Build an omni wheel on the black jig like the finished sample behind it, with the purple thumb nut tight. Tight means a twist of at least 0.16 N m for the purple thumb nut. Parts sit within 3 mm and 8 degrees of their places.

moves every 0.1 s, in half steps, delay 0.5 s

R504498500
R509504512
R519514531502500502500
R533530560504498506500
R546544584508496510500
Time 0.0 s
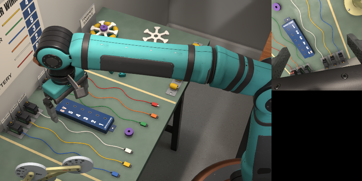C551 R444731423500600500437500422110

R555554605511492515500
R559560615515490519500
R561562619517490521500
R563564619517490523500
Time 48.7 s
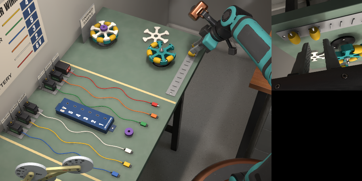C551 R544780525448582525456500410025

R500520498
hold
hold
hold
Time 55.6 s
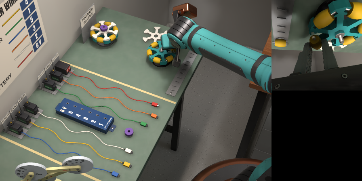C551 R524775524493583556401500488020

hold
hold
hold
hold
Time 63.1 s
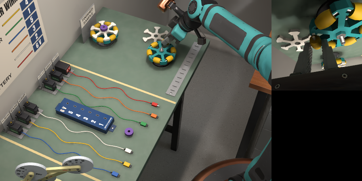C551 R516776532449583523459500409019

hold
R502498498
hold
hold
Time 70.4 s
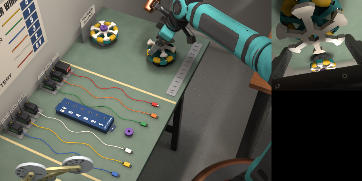C551 R507771524457588519460500408102

R502512498
R500510498
R500508498
R502508498
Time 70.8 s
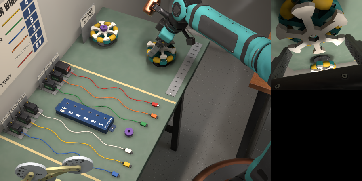C551 R507773524457588519460500408102

R502508498
R500508498
hold
hold
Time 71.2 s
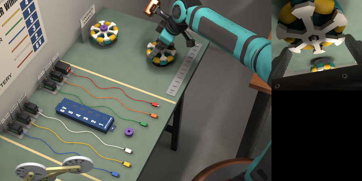C551 R507775524457588519460500408102

hold
hold
hold
R502500498500500500510
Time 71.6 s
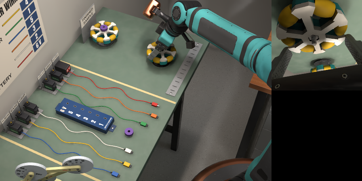C551 R507777524457588519460500408102

hold
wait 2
R500494498
R500482498
R498472496
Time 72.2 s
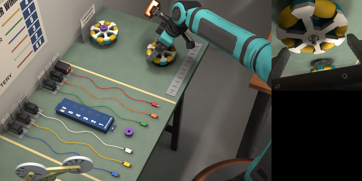C551 R507777524457588519460500408110

R497466486
R491470468500496500500
R483476439502488502500
R472484411502478502500
R465492384502468504500
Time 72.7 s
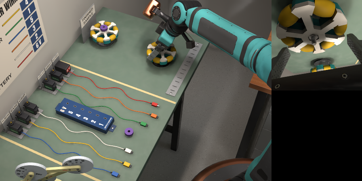C551 R507776524457588519460500408110

R460500368500462504500
R460508358500458504500
R459512356500456504500
R461514354500454504500
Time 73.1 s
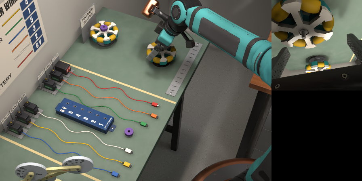C551 R506772518456588518463501407110

R461518354498454504500
R461518354498454504500
R463520354498454504500
R463518354496454506500
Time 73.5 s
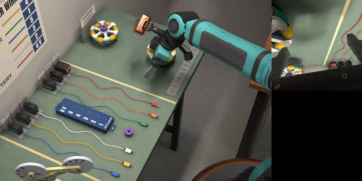C551 R499772496452587509484501401110

R465520356496456506500
R468518362496460504500
R474516375498466504500
R480512401498478502500
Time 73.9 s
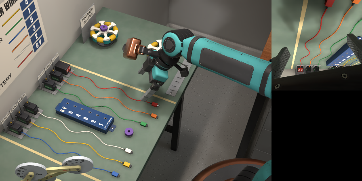C551 R493775473450587497509501400110

R485508429498488502500
R492506460
R497502480
hold
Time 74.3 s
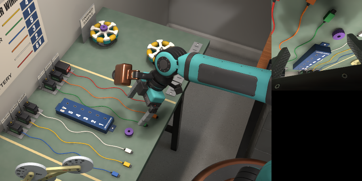C551 R487779450451586484533501405110

hold
hold
R496502498500498500460
R492508496500498500460
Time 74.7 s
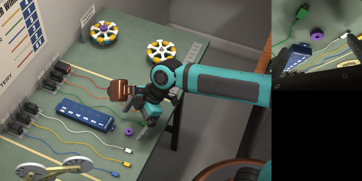C551 R485780439452585480539501408110

R488512493500500500460
R488514493500500500467
R488512493
R488514493
R492520496
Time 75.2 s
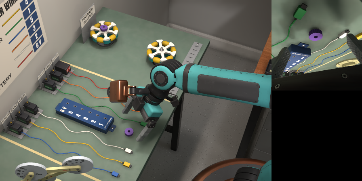C551 R485780438451585479540500408098

R496526498
R500524498
R502518498
hold
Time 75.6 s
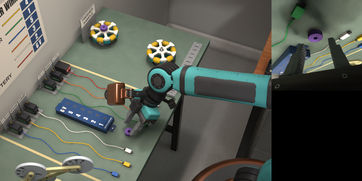C551 R483783437452585479540500408043

hold
R500500500
hold
hold
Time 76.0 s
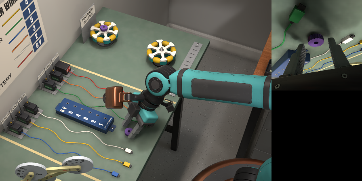C551 R482787437452585479540500408043

hold
hold
R502498498500500500460
R502498498500500500460
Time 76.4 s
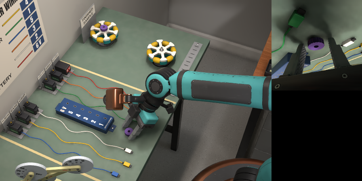C551 R482788437452585479540500408043

R502498498500500500460
hold
R502492500
R502484500
R504474506
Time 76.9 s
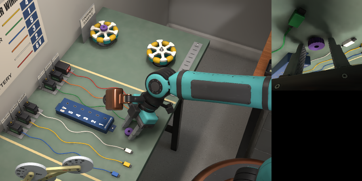C551 R482788437452585479540500408041

R507466516
R516462541500504500500
R529460571500508500500
R537460600500514500500
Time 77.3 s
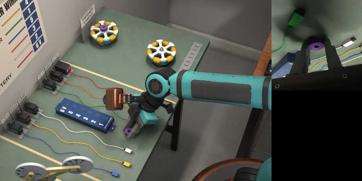C551 R482788437452585479540500408028

R547462620500518500500
R550466630500520500500
R554468635502522500500
R554470637502522498500
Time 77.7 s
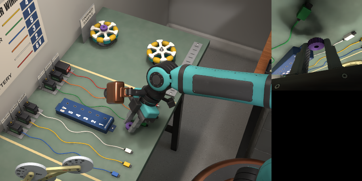C551 R483783441451585479539500408028

R556470639502522498500
R556472639502522498500
R556474639502522498500
R556476641502522498500
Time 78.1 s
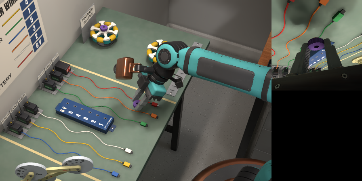C551 R490777460449584483530499405028

R554478641502522498500
R554484639502522498500
R550488632502520500500
R545496614502516500500
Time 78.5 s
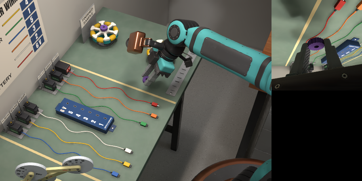C551 R498772483448585490518499402028

R534506588
R521510557
hold
hold
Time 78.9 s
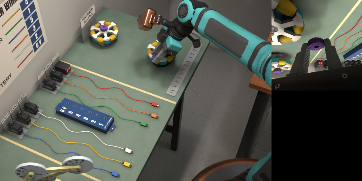C551 R506769506447585496506500400028

hold
hold
hold
R500500498
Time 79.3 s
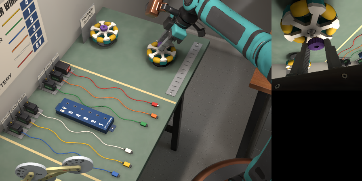C551 R511770521447585500501500400028

R502504498
R502508498
R502510498
R500512498
R500512498
R500510498
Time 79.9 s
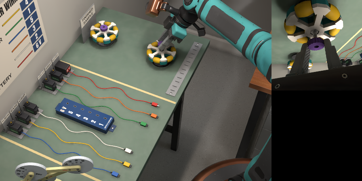C551 R511770521447585500501500400028

hold
hold
hold
hold
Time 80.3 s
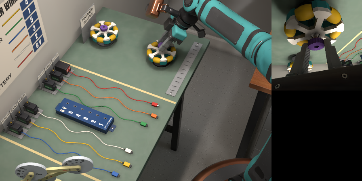C551 R512772521447585500501500400028

hold
R500498498
hold
hold
hold
R500498498500500500510
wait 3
R502498498500498496500
R504498498501492484500
R506500498501484472500
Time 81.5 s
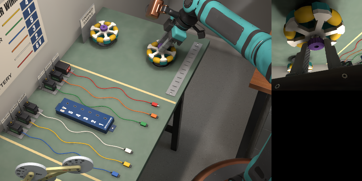C551 R511773521447585500501500400036

R506500498502474458500
R506502498504468448500
R506502498509466442500
R506502498511466442500
R506500498512470451500
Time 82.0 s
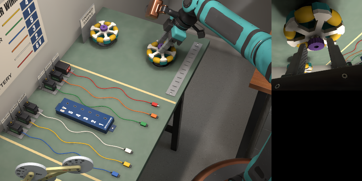C551 R512773521449586499502500400038

R504498500510476462500
hold
R502498498502494490500
R502498498
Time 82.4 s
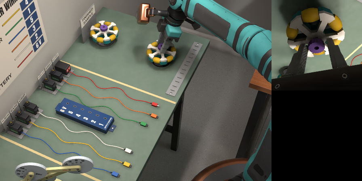C551 R512774521474597495518500402038

hold
hold
R500498498500520500482
R500498498500542500500
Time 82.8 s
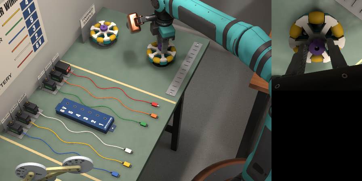C551 R513774521498600500533500405038

R500498498500578500500
R500498498500606500500
R500498498500626500500
R500498498500632500500
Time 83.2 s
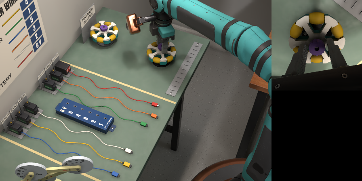C551 R513774521500600500533500406038

R500498498500634500500
R500498498500636500500
R500498500500636500500
R500498500500636500500
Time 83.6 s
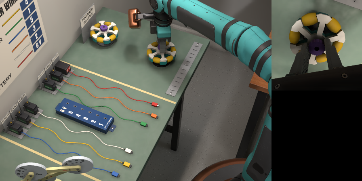C551 R513774521500600500498500400029

R500498500500636500500
R502498500500636500500
R502498500500636500500
R502498500500636500500
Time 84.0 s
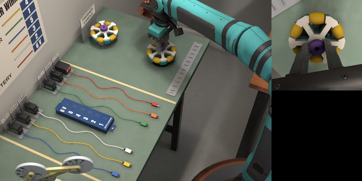C551 R513774521500600500429500430029

R502498500500636500500
R502498500500636500500
R502498500500636500500
R502498500500636500500
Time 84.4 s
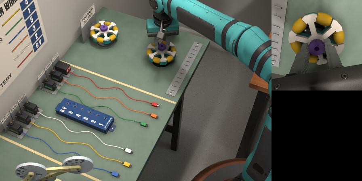C551 R513774521500600500400500501029

R502498498500636500500
R502498498500636500500
R502498498500636500500
R504498498500630500500
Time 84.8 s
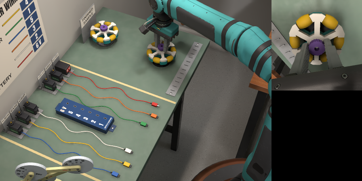C551 R513774521500600500429500571029

R504498498500594500500
hold
hold
hold
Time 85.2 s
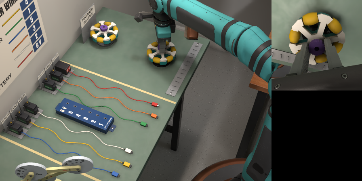C551 R513774521500600500500500600029

hold
hold
R502498498500500500500
hold
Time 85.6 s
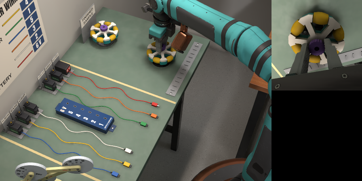C551 R513774521500600500556500583029

hold
hold
R500498498500500500500
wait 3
R502498498500478500510
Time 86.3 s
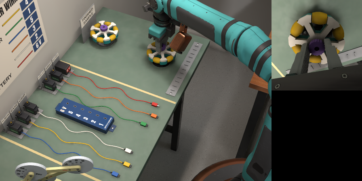C551 R513774521500600500558500582029

R502498498500454500509
R502498498500418500500
R502498498500388500500
R502498498500368500500
R502498498500360500500
R502498498502356500500
R502498498502356500500
